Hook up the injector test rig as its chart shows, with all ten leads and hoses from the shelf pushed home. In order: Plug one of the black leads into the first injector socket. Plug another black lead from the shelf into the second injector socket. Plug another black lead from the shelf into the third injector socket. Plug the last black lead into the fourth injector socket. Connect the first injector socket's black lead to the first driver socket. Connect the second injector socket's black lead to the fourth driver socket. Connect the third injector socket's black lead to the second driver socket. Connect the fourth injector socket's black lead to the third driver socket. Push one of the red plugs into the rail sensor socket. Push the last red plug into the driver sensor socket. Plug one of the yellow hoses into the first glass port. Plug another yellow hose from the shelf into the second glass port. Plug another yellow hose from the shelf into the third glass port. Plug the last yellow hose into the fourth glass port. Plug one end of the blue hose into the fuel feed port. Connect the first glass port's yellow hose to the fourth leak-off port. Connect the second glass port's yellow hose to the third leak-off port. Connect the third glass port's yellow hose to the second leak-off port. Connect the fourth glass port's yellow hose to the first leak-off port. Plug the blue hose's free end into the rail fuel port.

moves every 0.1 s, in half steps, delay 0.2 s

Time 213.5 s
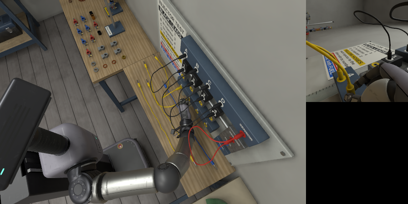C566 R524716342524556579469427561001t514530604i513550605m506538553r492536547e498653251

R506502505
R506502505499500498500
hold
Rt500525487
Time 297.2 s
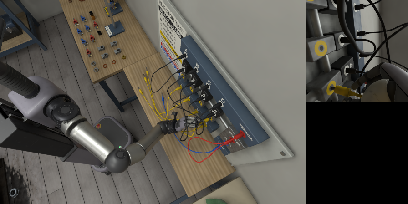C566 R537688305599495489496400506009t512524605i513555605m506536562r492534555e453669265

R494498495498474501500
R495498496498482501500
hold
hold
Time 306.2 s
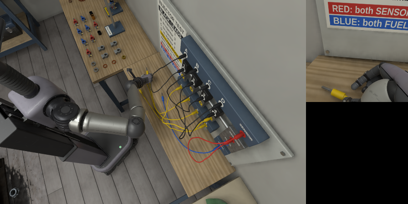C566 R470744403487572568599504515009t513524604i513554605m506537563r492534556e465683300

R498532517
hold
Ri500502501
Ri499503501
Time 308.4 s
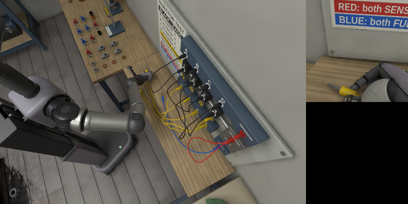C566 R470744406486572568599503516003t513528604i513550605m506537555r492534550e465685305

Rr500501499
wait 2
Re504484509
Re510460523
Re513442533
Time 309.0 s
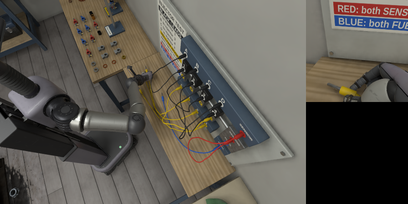C566 R470743406486572568599503516003t513528604i513550606m506538554r492535548e465684304

R498498501e511438537
Re507438542
Re503434548
hold
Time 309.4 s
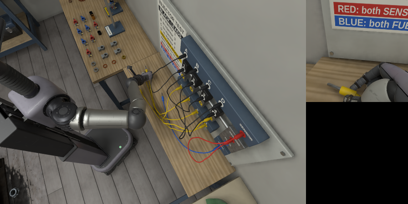C566 R470743406486572569599503516003t513528604i513550606m506538554r492535548e467676308

hold
hold
R499500498
hold
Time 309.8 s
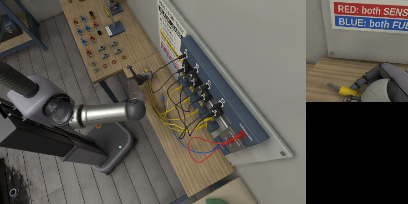C566 R470743406486572568599503516003t513528604i513550606m506538554r492535548e467668314

hold
Re485418576
Re446348664
Ri501491497r500501500e391328723
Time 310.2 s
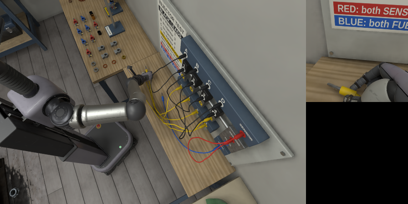C566 R470743406486572568599504516003t513528604i513550606m506538554r492535548e467668314

Rt501510497i502489496e394388668
Rt501512496i502487495m500500499r500501499
Rt501513496i502486495
Rt501509497i502491497
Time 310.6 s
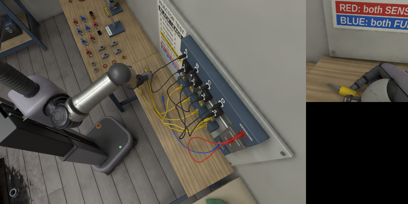C566 R470743407486572569599503516003t513528604i513549605m506538554r492536548e455645343

Rt500507498i501493498
hold
Rr500500501
R496494495t501507498m500500501
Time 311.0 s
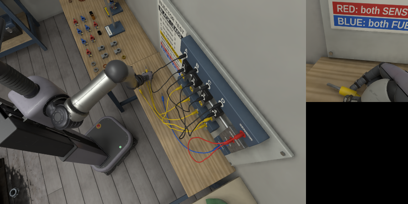C566 R470743406487572569599503516003t513528604i513550606m506538553r492536547e452643346

R498484487
R497472477498504497500
R493460468494512492500
R488450461490522487500
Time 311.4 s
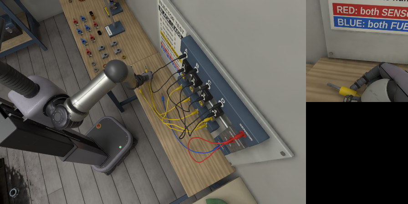C566 R470742405487572568599503516003t513528604i513550606m506538554r492536548e452643346

R485444456488530481500
R482440453486536478500t501509498i502491497
R482440451485538476500t501510497i502489496m500500499r500500499
R482442451485538476500t501512496i502488495
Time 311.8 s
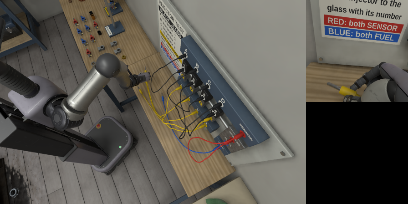C566 R469734398501576565600496503003t513528604i513550606m506538554r492536548e447634347

R484444449485536476500t501514496i502486495
R487444450483536475500t501515495i502485494e424460522
R487446447483538475500t502516494
R492448443483538475500
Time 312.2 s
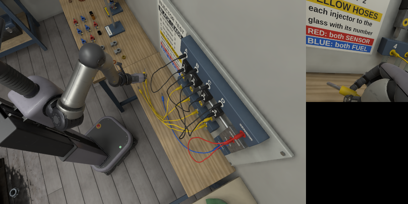C566 R467724389526579555597482482003t513528604i513549605m506538553r492536547e434624351

R496452438485538476500
R502456430483536478500
R508460424482536476500
R514464416482536476500
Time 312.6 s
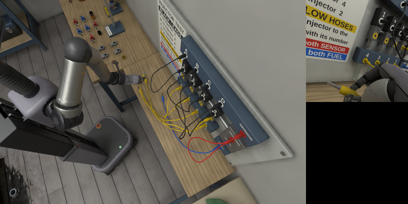C566 R467715378548578539586465464002t513528604i513549605m506538553r492536547e423619354

R519466410481536475500e511502494
R527470399481534475500t501513496i502487495e525506493
R533476392481534475500t501508498i502491497m500500499e529514498
R543478387481532475500t501506499i501493498
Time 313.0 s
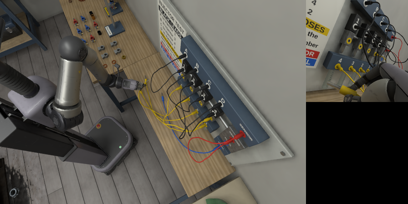C566 R470709363565574519571449451002t513528604i513549605m506538553r492536547e420617354

R548482388481530475500t501508498i501492498
R555486388479526476500m500500501
R564490389479522476500t500508498i501493498
R573494394479518476500
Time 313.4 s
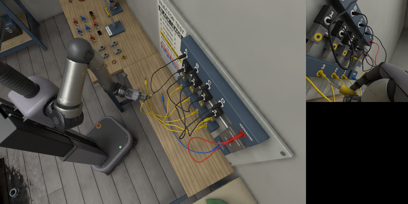C566 R478705343577564497553434447004t513527605i513549606m506538552r492536547e425620354

R581498398479514476500t500509497i501491497
R592500413476510475500t501511497i502489496
R604502429473510475500t500512496i502488495
R613494457471510475500t501514495i503486494m500500499
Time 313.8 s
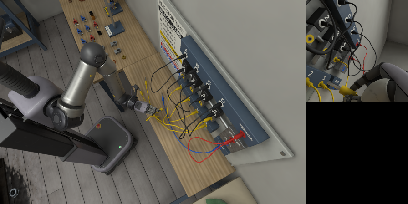C566 R492704324584551482537421451003t513528605i513549606m506538553r492536547e433629356

R616480487471512475500t501516494i503485494
R604456511474510479500
R581428527481508485500
R555418529488504491500
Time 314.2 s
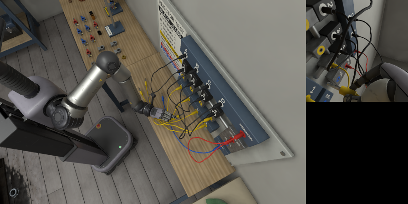C566 R511702316589533469521409464003t514528604i515549605m506538553r492536547e443641356

R531426524t501513496i501486495
R514448515t500509498i500491497
Rt500507498i500492497
Rt500508498m500500501
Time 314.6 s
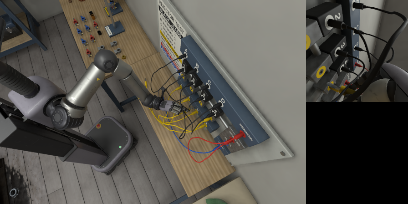C566 R521689320590526464516406470003t514528604i514549606m506538552r492536547e442638355

Rr500500501
R498498501
hold
hold
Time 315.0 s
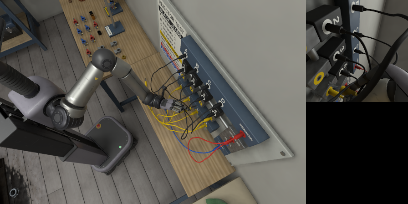C566 R522687320590527464516406470003t513527605i513549605m506538553r492536547e441636355

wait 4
R501496502500498500500
R508496504500494500500
R516496508500492500500
R520498510500492500500
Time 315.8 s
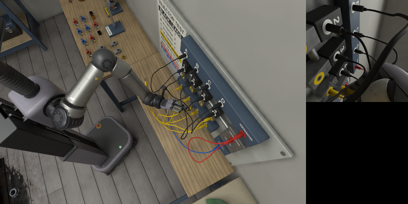C566 R522687321590527464516406470003t513527605i513549605m506538553r492536548e441636355

R520498510
R516498508
R510498507
hold
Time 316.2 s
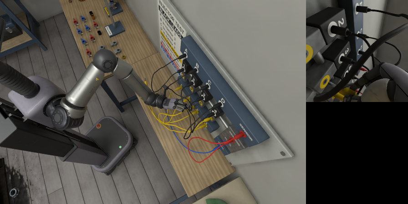C566 R526687322591527468517406470003t513527605i513549605m506538553r492536548e442637354

hold
hold
hold
hold
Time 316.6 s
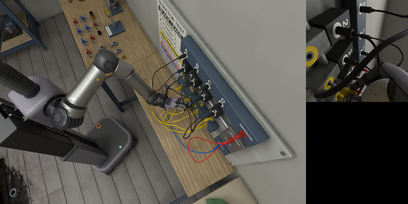C566 R527687323591527468517406470003t513527605i513549605m506538553r492536548e443638354

hold
R502500503490498493500t500510497i501490497m499500501
R506502508479500489500t500515495i502486495
R509504508471500485500t501515495m499500500r500500499
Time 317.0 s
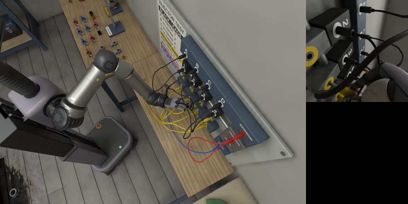C566 R527687323591527468517406470004t513527605i513549605m506538553r492536548e443638354

R508504507469500486500m500500499
R504502505468500484500
R502502503468500484500
R505502504469500483500t501516494i503485494
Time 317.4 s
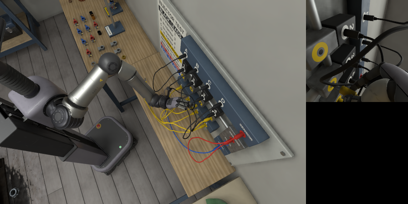C566 R529688324593515466510402484003t513528605i513549605m505538554r492536547e444645356

R508502504475500487500t501519493i503482493
R508500504495498496500t502522492i504479491
R509496506516498508500t502524490i504476489
R509496506533498517500t503527488i505474487
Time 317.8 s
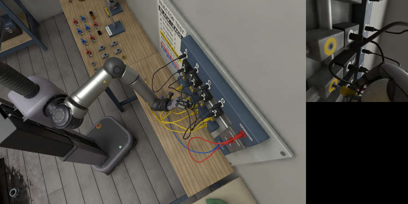C566 R529688324593500464501400502002t513528604i514549605m505538553r492536547e446654357

R509494506539500521500t504529486i506471484
R509496506543500523500
R512496506543500523500
R514498505543498523500t505529486
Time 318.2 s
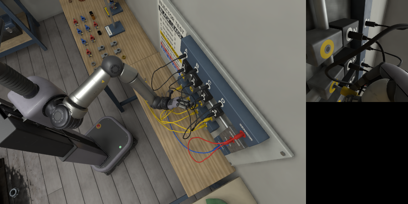C566 R530687324593511465507401489002t511529604i513549606m505538553r492536547e446648356

R512498503540498520500
R507498502529498515500
hold
hold
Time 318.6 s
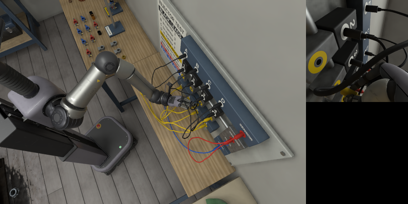C566 R531687325591530470519408465001t511529604i513549606m505538553r492536547e444637352

R505502504
R505502504501500502500
hold
hold
R501500502t503522491i504478490m500500502r500499502
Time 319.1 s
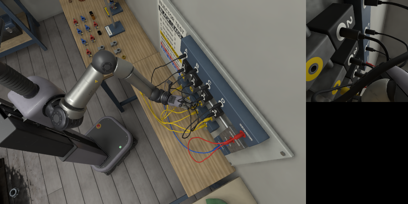C566 R531687325590535472522411460001t511529604i513549606m505538553r492536547e443634351

R497500500t502507497i501493497m500499506r500498505
Rt501496500i499504500m500499505r500499506
R496500498502498499500t501495500i499506500m500499507r500499505
R489500496505486494500t501495501i500506500r500499504
R482500489508472487500m500500504
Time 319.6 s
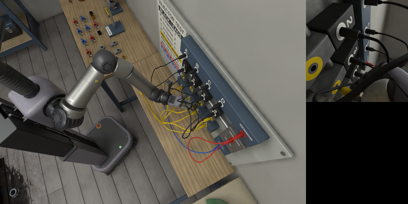C566 R531687325589535473523411460004t512527604i513551605m505537558r492534552e443634351

R475500484509460483500t500499500i500501500
R475500481511458482500
R478500481513456480500
R482500486511460482500
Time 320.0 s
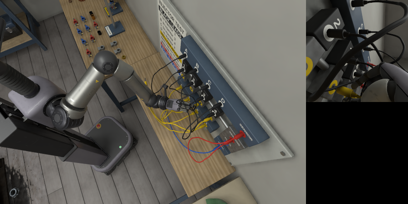C566 R529687323595529489523411460010t513523605i513555605m505536562r492533555e444634350

R488500491508470487500
hold
hold
hold
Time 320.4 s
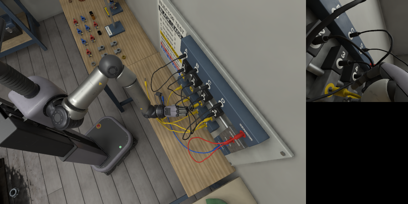C566 R526687322597520512523412459009t513524604i513555605m505536563r492533555e448638349

hold
hold
hold
R497498500
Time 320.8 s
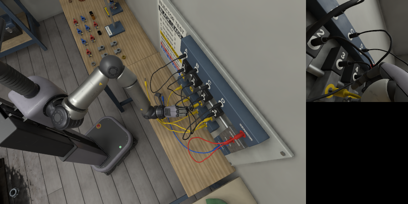C566 R526687322597520513523412459009t513524604i513555605m505536563r492533555e448639348

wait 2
R500498500t500505500i500495500
hold
R501500502t500505500i501494500
Rt500501500i500498500
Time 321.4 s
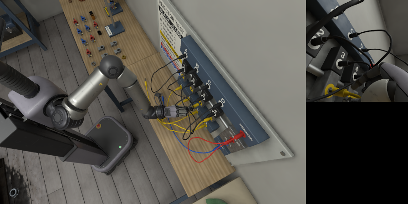C566 R526687322597520513523412459008t513524604i513554606m505536563r492533555e448639348

R508498507t501510497i502489496m500500499r500501499
R516496511t500502500i500499500m500501500r500501500
R524496515t501510497i502490497m500500499
R527498519t503521491i504480490m500500497r500500498
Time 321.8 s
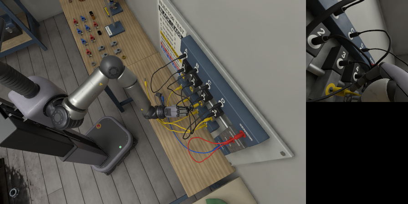C566 R527687322597520513523412459000t513530604i514547605m505536562r492534555e448639348

R530502520t503522490i504479489
R535504523t503518492i503483492
R539504525t503519492i503483492m500500497r500500498
R539504525500498500500t504521492i503483492r500500498
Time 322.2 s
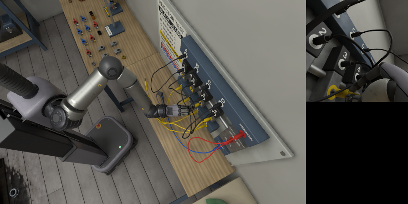C566 R529687323597519512522412459000t511531604i514544604m505537560r492534553e449640348

R522504513t504522491i503482491m500500497r500500498
R505502504t505523490i503481490m500500497r500500498e496502505
R504502502i503482491r500500498
Rt505521492i503483492m500500498r500500498
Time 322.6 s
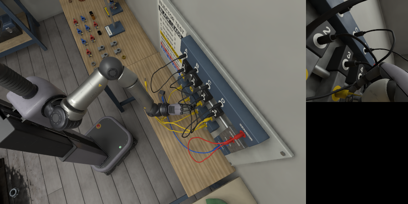C566 R531687324598519512522412459000t510530604i515543604m505537557r492534551e449640348

R505502504t504520492i503484492m500501498r500501498
Rt504519493i503485493
Rt503517494i502487494r500501499
R505502504t503515495i502489495m500500499r500501499
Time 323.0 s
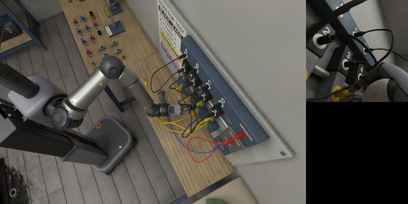C566 R531687324597519512522412459000t511530604i514544604m505537554r492535548e449640349

R502500503t502510497i500494497m500499501r500500501
R501498504t501502499i496502500m500499506r500499504
Rt501496500i498510501m500500507r500498506
R498500501t502494500i498511501m500501506r500498506
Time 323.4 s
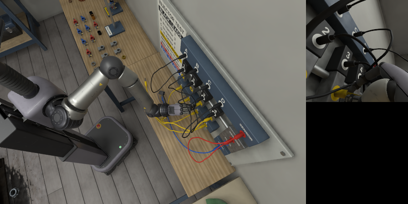C566 R531687324597519513522412459000t511529604i515544604m505537554r492535548e449640349

R482506509t502494500i498512501m500500505r500500504
R463518518t501497500i498506500
R449550519i499501500m500500501
R440582513500498503500
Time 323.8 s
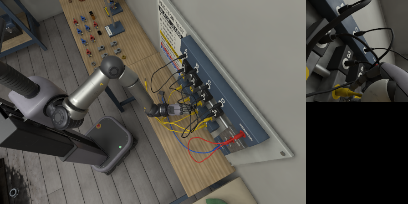C566 R530688324597519513523412459010t513524604i513555605m506537562r492534555e448640349

R428598512500494507500
R415592517502490513500m500499500
R404572535503484520500
R400552551503478528500
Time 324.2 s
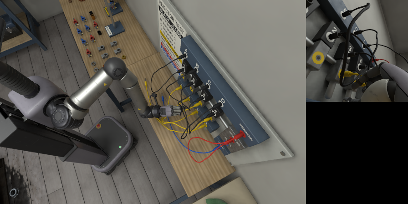C566 R519701327597522514526412459010t513523604i513555605m506537562r492534555e449647352

R410532566505474534500
R423520571505474536500
R436512574506472538500
R444510572505472536500
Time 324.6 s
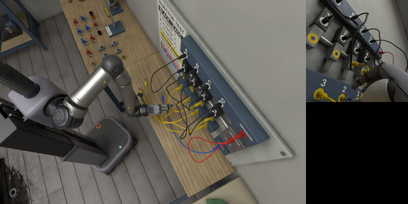C566 R503711337589537527545419462010t513523604i513555605m506536562r492534555e445648356

R452510569505472536500e458452511
R456514564505472536500
R458518557506472538500
R462522552506472538500
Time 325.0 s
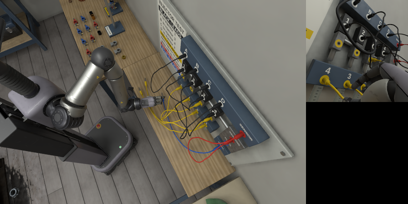C566 R493714349573554542567433468010t513523604i513555605m506536562r492534555e438639359

R465526547505472536500
R468528544505472536500
R469532539505472536500
R471532537506472538500
